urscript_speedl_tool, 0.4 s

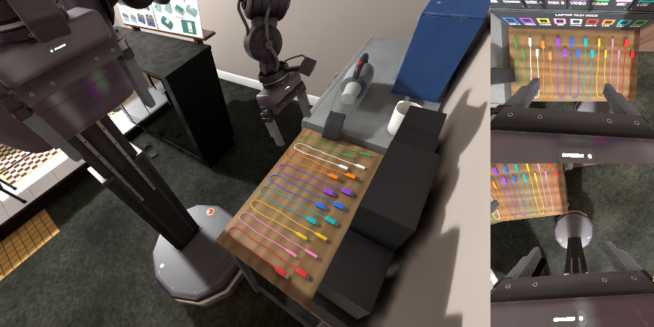R -215 181 243, 0 100 0, -62 0 -78, 110. L 58 412 440, 28 93 -23, -66 1 -75, 110. Base. Camera 676, -12 77 63, 99 16 0

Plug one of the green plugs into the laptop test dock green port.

speedl(in_tool([0.000, 0.000, 0.000, 0.00, 0.00, 0.00]), a=5) # right
rq_move(0) # right
speedl(in_tool([-0.023, 0.081, 0.044, 0.04, 0.17, -0.12]), a=5) # left
rq_move(0) # left
set_base([0.000, 0.000, 0.000])
